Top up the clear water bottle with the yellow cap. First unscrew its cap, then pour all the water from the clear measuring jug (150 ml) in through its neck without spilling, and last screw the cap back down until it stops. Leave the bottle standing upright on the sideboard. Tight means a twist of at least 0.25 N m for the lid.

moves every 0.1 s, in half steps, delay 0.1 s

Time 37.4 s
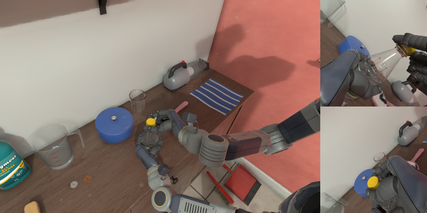C545 R499623353411543517519500598014t515525624i515565626m506544574r490540566l479539559e606629344 L503647359531500595595501469025t517479623i520435624m505444624r487437621l472426609e576621271

R494498501t500499500i501494500
R494500501i501494500
R494500501i501494500
Rt501508499i501494498
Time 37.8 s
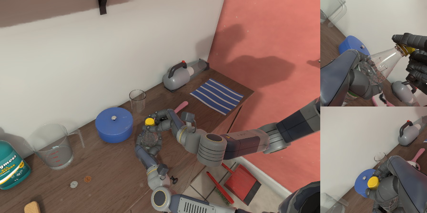C545 R498623354411543518519500598012t515524624i516559626m506544573r490540566l479539559e605628345 L503647359531500595595500469025t517479623i520434624m505444624r487437621l472426609e576621271

Rt502522494i503483492m500500499r500500498l500500498 Lt496476494i500514496
Rt503533488i505474486m500500497r500500497 Le496508479
R498498498t503535486i505473485m500500497r500500497l500500497 Le486518456
Ri505475487m500500497r500500497 Le481520451
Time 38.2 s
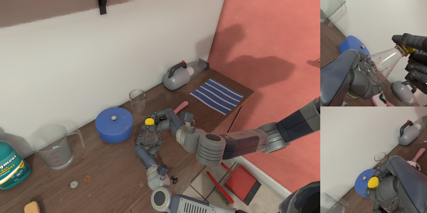C545 R498623354411543517519500598007t516527624i517553624m506545570r490540564l479539558e605628345 L503647359531500595595500469025t517479623i521435624m505444624r487438621l472426609e575623266

Rm500500497r500500497l501501498 Le479518453
Rt503532487i505476487m500500498r500500497l501501498 Le478516457
Rt503531488m500500498r500500497l500501498 Le477514461
Le475512462
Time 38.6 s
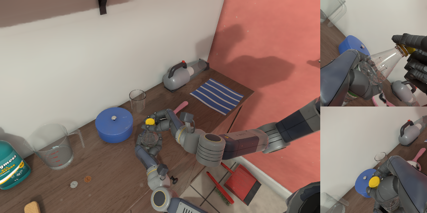C545 R497623353411542517519500598006t516529623i517553624m506548567r490540560l479540555e605628345 L503647359531500595595500469025t517479623i521435623m505444624r487438621l472426609e569627256

Rr500501497l500500498 Lt495476494i500512497r501505499l501504500e476510467
Rt503524492i504482492m500499499l500501498 Le477508471
Rt502522493i503483493l500501498 L502502498500500500500e478506477
Rt503526491i504480490m500499499r500501499 Le488502487
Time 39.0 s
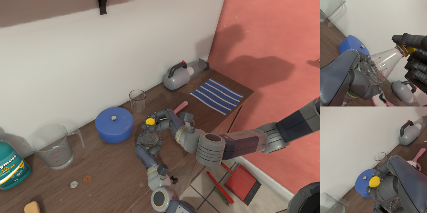C545 R497623353411542517519500598006t515529623i516554624m506548565r490541557l478541552e605628345 L503647359531500595595500469025t516479623i521435623m505444624r488438621l473426609e564629249

R500498500500498500500t504528489i505476487m500499499
Rt504530488i504474486m500499499r499502499l500500499 L505502497500502500500
R502498498500496500500t504529488i505476487m500499499
R500498498500492500500t504528489i504478488 L503502496500504500500
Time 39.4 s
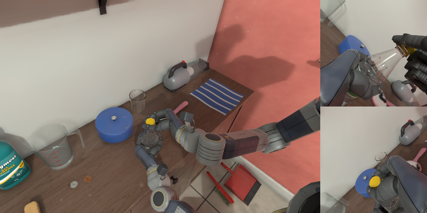C545 R497623353411542516518500598004t515531623i517553623m506547564r490542556l478542551e606628345 L503647359532500595595500468025t516479622i521435623m505444624r488438621l473426609e563629249

R500498498500490500500t503523492i503482492m500499499 L502502498500506500500
R502498500500490500500t503520494i503485494 L504502499500506500500
R502498498500486500500t503521493i502484493m500499499 L504502499500508500500
R502498500502484500500t503524491i501481491e524504493 L504502499502510500500
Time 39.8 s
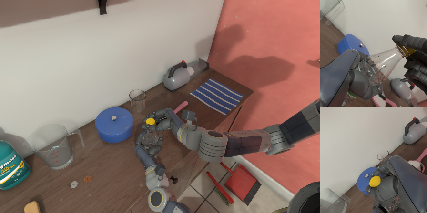C545 R497623353410542509510501599003t516531623i521552623m506546563r490543556l478542551e611630342 L504647359536500593593500464025t516479622i521435623m505444624r488438621l473426609e561629248

R500496498502482500500t503527489i499479489 L505502497502510500500t496476495m500507497r500506498
R500496498500480500500t503529488i501478488 L505502497500512500500
R502498498500478500500t502524491i502483492 L505502497500514500500
R502498498500474498500t502519494i502488495 L505502497500516500500
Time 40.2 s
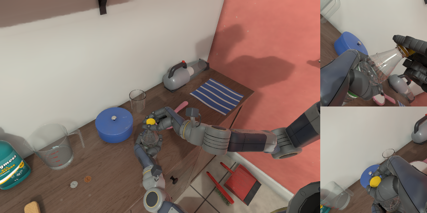C545 R497623353409542496496500600001t517532623i517551623m506546560r490543556l478542551e617631338 L504647359544500590590500456026t516480623i521436623m505444624r488438621l473426609e557630248

R502498498500470498500 L503502496500516500500
R500498498500468500500t501522492i502485493 L502502498500518500500
R500496498500468500500t500525490i502482491 L505502497500522500500t496474494i500510498
R501494496500464500500t500528488i504479489e515496525 L505502497500524500500
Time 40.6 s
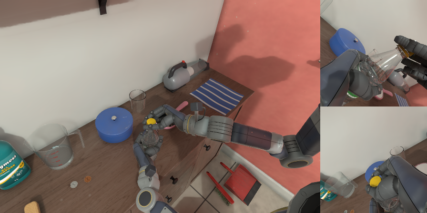C545 R497623352412543477475500597001t519532623i517551623m506546559r490543556l478542551e622632333 L505647358554501584584500446026t515481623i521436623m505444624r487439621l473427609e551631248

R501494496500460502500t499525490i503482491 L505502497500524498500
R502494498500458502500t499527488i504480489 L503502496500524498500
R504494499498458500500 L503502496502526498500t497476494i499508498m500504498
R504496499498458498500t499527488 L503502495502526498500
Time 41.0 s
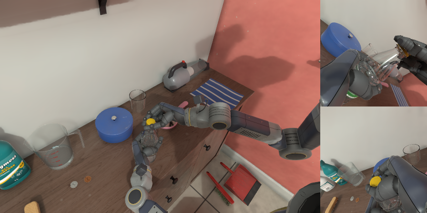C545 R497623351422542454449499586000t519533623i518550622m506545559r490543556l478542551e626627351 L506647358567501574574500433022t515479623i522437623m505446623r488441620l473427609e542632248

R504496499500458498500e510400667 L503502495500526500500
R504496499500462498500 L501502494500522498500
R502496498500466498500e482374629 L501504496500520498500
R503498496500472498500 L499502496500516498500t498476494m500503499l500504500
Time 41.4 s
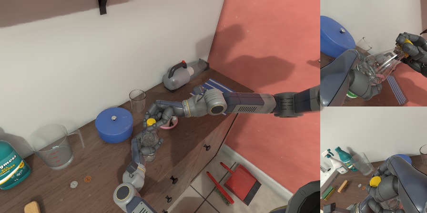C545 R498623349438542433426499568001t518532623i518550622m506546560r490543556l478542551e625605382 L507647357579501562562501421022t514479623i521437623m504447623r488441620l473426609e533631249

R503498496500480498500 L499502496498512498500
R503500496498482498500e427324579 L499502496498510498500
R502500500500484498500e405314557 L499504496501510496500
R500498502500484498500 L499504496501512496500t499476495r501502500
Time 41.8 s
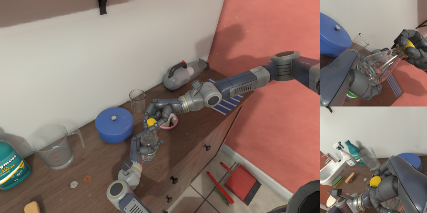C545 R499623349450541424417499555001t518532623i518551622m506546560r490543556l478542551e612571398 L508647356584501554554501416022t514479623i521437623m504446623r488441620l473426609e528631250

R498498502500478498500 L497504495498514498500
R500498500502468498500e408400482 L499502494498520498500
R502496498502462498500e425436477 L499502494498522498500
R502496498500460498500e445472481 L499504494498522498500
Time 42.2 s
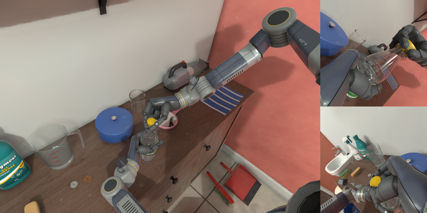C545 R499623349464542416408499539001t518532623i518551622m506546560r490543556l478542551e595551396 L508647356590501543543501410022t515479623i521437623m504446623r488441620l473426609e519629253

R502496498501458496500e453492482 L499504494499522496500
R502498498501458496500e456506483 L499504494498522498500
R502498498500460498500e464522487 L499504494498522498500t500476494m500503499r500503499
R500498498502462498500e468530487 L497504493499522496500
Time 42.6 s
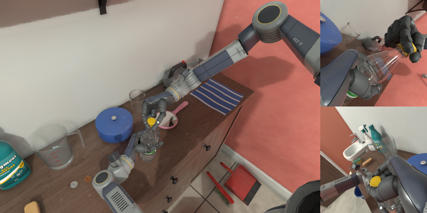C545 R500622349495541409400499505001t517532623i518551622m506546560r490543556l478542551e586553392 L508647355597501526526501403022t515478623i521437623m504446623r488441620l473426609e510624258

R500498498502466498500t500528487i503481490 L497504493499520496500
R502498498500474498500e472528486 L499502494498516498500e479486522
R502498498500482498500 L499502494498510498500
R502500498502488498500e487520493 L497502495499508496500e491492513
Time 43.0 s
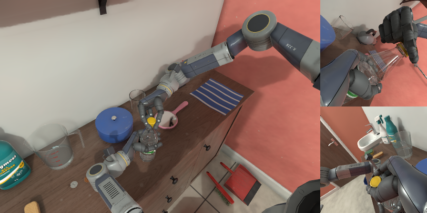C545 R501622349512541410401499486001t517532623i518551622m506546560r490543556l478542551e581558390 L509647354599501515515501401022t516478623i521436623m504446624r488441620l473426609e505622263

R500500498502492498500 L497502495e485486515
hold
L497502495498500498500
hold
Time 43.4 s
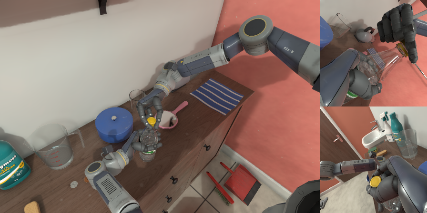C545 R501622349517542411402499481001t517532623i518551622m506546560r490543556l478542551e580559389 L508647354599501512512501401022t516478623i521436623m504446624r488441620l473427609e503620264

R502498498500500500500
hold
hold
hold
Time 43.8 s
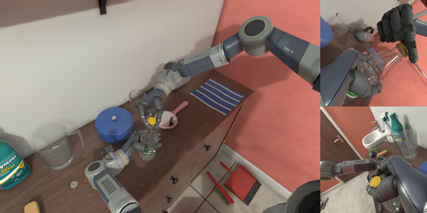C545 R501622349517541411402499481001t517532623i518551622m506546560r490543556l478542551e580560389 L509647354599501511511501401022t516478623i521436623m504446624r488441620l473427609e503620264

Rt501528489i503482492
Rt500514496i501491497m500500501
Rt500499500i500499500
Rt500499500i501500499
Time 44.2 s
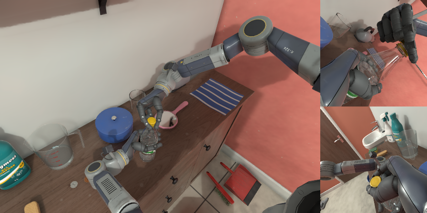C545 R501622349517541410402499481003t517531623i517552624m506546560r490543556l478542551e580560389 L509647354599501511511501401022t516478623i521436623m504446624r488441620l473427609e503620264

Rt500498500i500501499
Rt500497499i500502499
Rt499491500i499512501m500498503r500499502l500499502
Rt499489501i498520501m500496507r500499504l500499503
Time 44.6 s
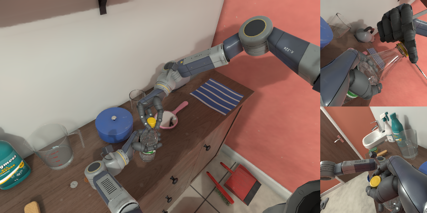C545 R502622349517541410402499481009t517528623i517557624m506546561r490543556l478542551e580560389 L508647353599501511511501401022t515478623i521437623m504446624r488441620l473426609e503620264

Rt499493502i498521501m500498511r501497505l501497504
Ri499510501m500499508r500499506l501499505 L500502498
Rt500499500i500501500m500500508 Li500507499m500502500l499504500
Rm500501508r500501503l501500503
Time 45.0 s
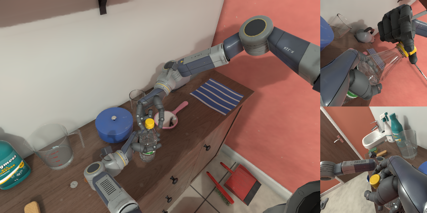C545 R501622349517541410402499481027t515519625i515577625m506543570r490540563l478539556e580559390 L508647353599500512512501401022t515479623i521437623m504446624r488441620l473426609e503620264

Rm500501509r500500502l500500502
R499502494m500502509r500500502
R498500498502500498500l500500501
R498498502e498510500
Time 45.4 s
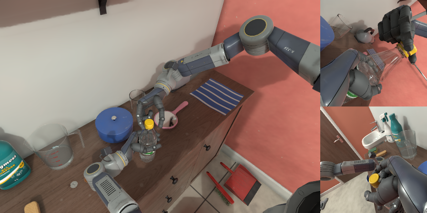C545 R501622350516542411402499482026t515518624i516575625m506543577r490541565l478539559e581559390 L508647353599500512512501401023t515479623i521437624m504446624r488441620l473426609e503620264

R497496505m500501504e500514500
R498496510500504498500i499500501m500501504e505512503 L506502501498500500500
R500496510502510498500e515504509 L504502501498496500500
R502496509502516498500m500500495e532500514 L504502499498490500500
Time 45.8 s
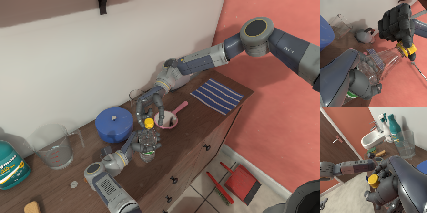C545 R501621352515542410401500484027t515518624i515576625m506544582r490541566l478539559e584561391 L508647353599500513513501401023t515478623i521436624m504445624r488441620l472427609e504621264

R504496503500522500500m500501494e541500518 L504502499498486500500
R504498499500528502500 L504502499498484500500
R504498499500534500500m500499498 L502502500498482500500
R506498501500536500500m500499498 L502502500498480500500
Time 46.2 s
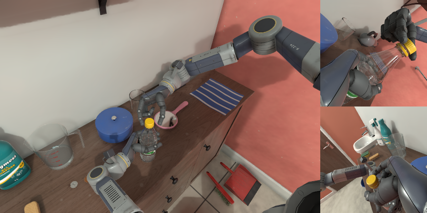C545 R501621353498542409400500502027t515518624i515576626m506545576r490541566l478539559e594560396 L508647354597500523523501403023t515478623i521436624m504445624r488441620l472427609e509625258

R506500499500536500500 L502502500500478500500
R507500497500534500500 L500502500500478500500
R507500495502534500500 L500502500498478500500
R505498497502536500500 L500502502498478500500
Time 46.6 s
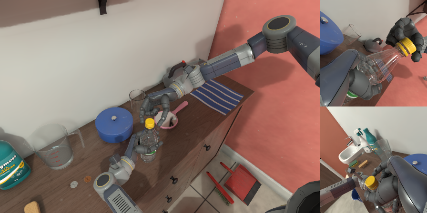C545 R501621353471542414405500532027t515518624i515576626m506544575r490541566l478539559e607562399 L508647355591500540540501409023t515478623i521436624m504445624r488441620l472427609e518629253

R505500497500536500500 L498502502498478500500
R505500495500536500500 L498502500500478500500t500476495i499508498m501503499r500502500l499504500
R505500495500534500500 L498502500500478500500
R505500495500534500500 L498502500498478500500
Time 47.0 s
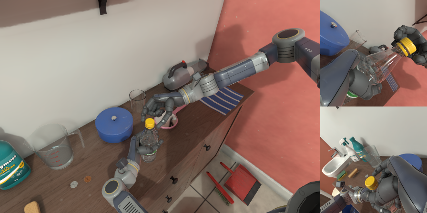C545 R501621353451542424416500554027t515518624i515576626m506544575r490541566l478539559e620576397 L507647356585500553553501415023t516478623i521437624m505445624r488441621l472427609e528631250

R503500495500536500500 L498502500498478500500
R503500495500536500500 L498502500498478500500
R503500495500534500500 L496502497498478500500
R503500495502534500500e513598423 L496502497500478500500
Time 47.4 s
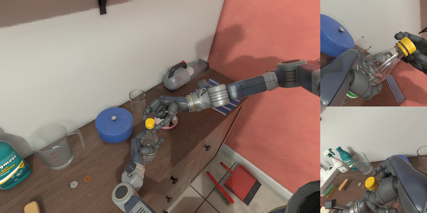C545 R502621353430542442436500577027t515518624i515576626m506544575r490541566l478539559e629601384 L507647357574500567567501426023t516478623i521437624m505445625r488441621l472427609e538632249

R503500495502536500500 L498502500500478498500
R502500492500536500500 L498502500498478498500r500504499l500505500
R502500492500536500500e485572411 L496502499498478500500
R502498492500536500500e478558414 L496502497498478500500
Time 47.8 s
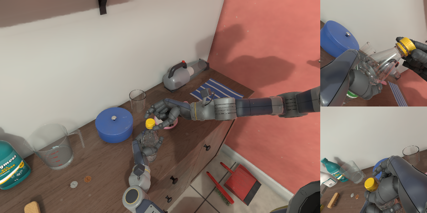C545 R502621353418542460456500590027t515518624i515576626m506544575r490541566l478539559e628619365 L506647358564500577577501436023t516478623i521436624m505445625r488441621l472427609e547632248

R502498492500536500500e475550411 L496502497498478498500
R502498492500536500500e471542411 L498502500498478498500
R500500492500534500500 L498502500498478500500
R499502494500534500500 L498502498500478500500
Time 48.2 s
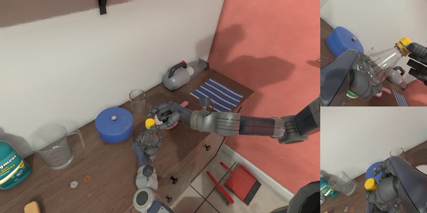C545 R502620353411542484482500598027t515518624i515576626m506544575r490541566l478539559e622629346 L505647359551500586586501449023t516478623i521437624m505445624r488441621l472428609e554631247

R501502494500536500500 L498502498500478498500
R504502493500534500500 L498502500498480498500
R501500494500530500500 L500504500498482500500
R499498496500524500500 L500504498498484500500
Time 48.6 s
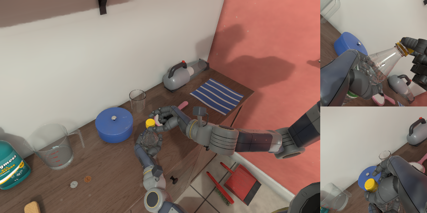C545 R502621353410543510511500599027t515518624i515576626m506544575r490541566l478539559e613629344 L504647359537500593593501463023t516478623i521437624m505446624r488441621l472428609e560630248

R499498494500516500500 L498502498498488498500
R501498496500510500500
Lt498476494l501504500
R500498498
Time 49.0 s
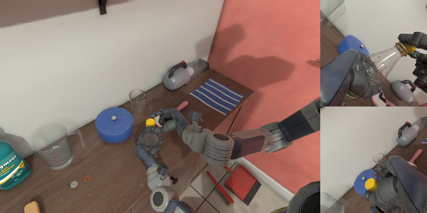C545 R502621352411542518520500598027t515518624i515576626m506544575r490541566l478539559e607628346 L503647359532500595595501468023t516478623i521437624m505446624r488441621l472428609e563629248

hold
Ri500497500
R499500496t499504501i500493500 Lt497481496i500505499m500502499l501503500
R499500494 Lt497485497i500503499
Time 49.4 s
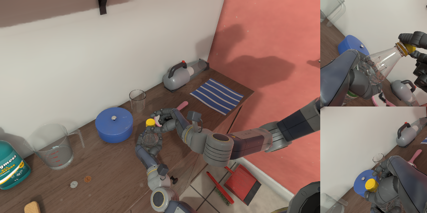C545 R502621352411543518520500598026t515518624i515574626m506544575r490541566l478539559e607628346 L503647359532500595595501468022t516478623i521436624m505445624r488441621l473428609e563629248

R499498494t500504500i500493499 Lt497487498i500503500m499501499r500503499
R499498494t500506500i500493500 Lt497488499i500502500l500502500
R499500496i500494500 Lt497489499m499500500
Rt500505500i500499500 Lm500500501r500502499
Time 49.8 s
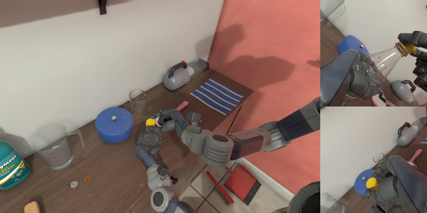C545 R501621351411543518520500598016t515524625i515566626m506544575r490541566l478539559e606628346 L503647359532500595595501468026t515481623i521435624m504445624r488441621l472427609e563629248

Rt500505499i501494498m500500499 L500502498498498500500t497488499
Rt501511497i502487496m500500497r500500498l501500498 Lt497489499m501501500
Rt501516495i503481494r500500497 Lr500502499l501502500
Rm500500497r500500497l501500497 Li500503500m500501499
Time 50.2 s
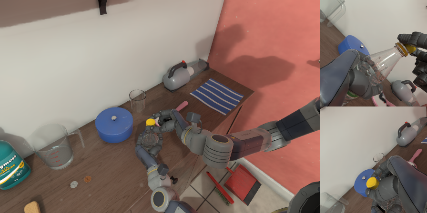C545 R501621351411543518520500598014t515526624i515565625m507544573r490541565l479539558e606628346 L503647359532500595595501468027t515482624i521435624m504444625r488441621l472427609e563629248

R500498498502496500500t502517495i503481494m500500497r500500497 L500502498500500498500r500501500
R500498498502492500500m500500497r500500497l501500498 L500502498500504498500l500502500
R502498500500486500500m500500497r500500497l500500498 L502502498498508500500t498489498
R502498502500482500500 L502502498498510500500
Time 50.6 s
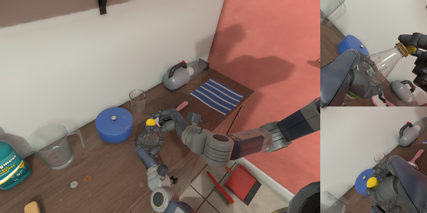C545 R501621351411543514515500599013t515526624i515565625m507544569r490541561l479539555e609629345 L504647359534499594594500466028t515482624i521434625m504444625r487440621l472426609e562629248

R502500502500474500500m500500497r500501497l500500498 L503502496498514500500
R502500502500468500500e558512454 L503502496500520500500
R504500503498464500500i503482494m500500497r500501497l500501498e551514427 L505502497500522500500
R500500502498462500500e534512389 L505502497498522500500
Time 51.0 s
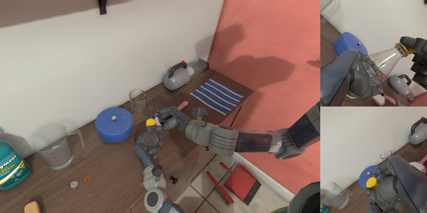C545 R501621351410543494494500600014t516526624i515564625m507544566r490541558l479539553e621631334 L504647359545500589589501455027t515481623i521434625m504444625r487440621l472426609e556631247

R499498504500464502500t500517495m500501497r500501498l500501499 L505502497498522498500
R499498506502464502500 L505502497500522498500
R500498508502464500500 L505502497500522500500
R501498506502464500500i502483495r499501500l500501499 L504502499498522500500
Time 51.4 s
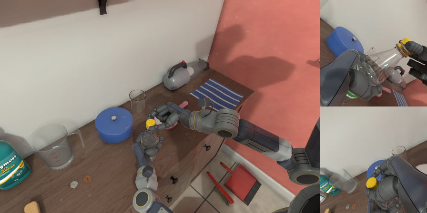C545 R501621351415542469466500594014t515525624i516564625m507545563r490542556l478541552e622632322 L505647358559500581581501441027t515481623i521434625m504444625r487440621l472426608e549632248

R501498506500464500500 L505502497498522500500
R499498504500462500500 L505502495500522498500t499490499
R499498504500462500500 L505502495500522498500
R499498504500462500500 L505502495498522500500
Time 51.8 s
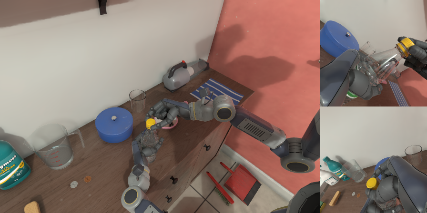C545 R501621352426542447442500581014t515525624i515564625m507545562r490543556l478541551e623631338 L506647357571500570570501429027t515481623i521434625m504444625r487440621l472426608e540632249

R499500504500462500500 L505502495498522500500
R499500504500462498500 L505502495500522498500
R499500504500462498500 L505502495500522498500
R497500504500462498500 L503502495500522498500
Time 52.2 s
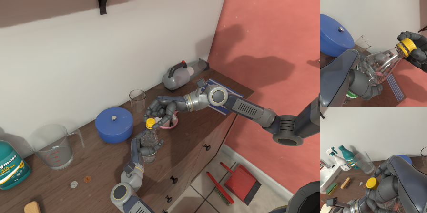C545 R501620352444542429421500562015t515525624i515564626m507545562r490543556l478541551e623623359 L507647356582500558558501418027t515481623i521434625m504444625r487440621l472426608e530631250

R498500502502462498500 L504502493500522498500e447490508
R498500502502462500500 L504502493500522500500
R496500501500462500500 L504502493500522500500
R496498501500462498500 L504502493498522498500
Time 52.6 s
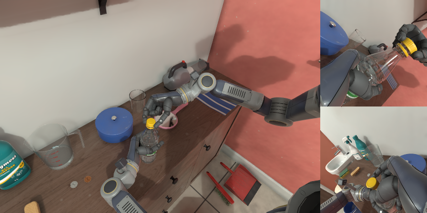C545 R501620352466542416407500537015t515525624i515564626m507545562r490543556l478541551e616616370 L508647355590501544544501410027t515481623i521433625m504444625r487440621l472426608e520629252

R496498501500462498500 L504502493498522498500
R498500502500462498500 L504502493500522498500
R498500500500462498500 L504502493500522498500
R496498499500462500500 L504502493500522498500
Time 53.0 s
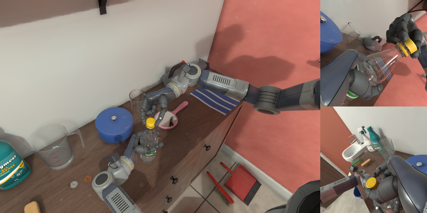C545 R500620352491542410401500510014t515525624i515564626m507545562r490543556l478541551e604609377 L508647354596500528528500404027t516481623i521433625m504444625r487440621l472426608e511625257

R496498499502466500500 L504504493500520498500
R496498499502472498500e444458515 L504502493500516500500
R498498498500478498500 L504502493498512500500
R500498498500484498500 L505502495498508498500
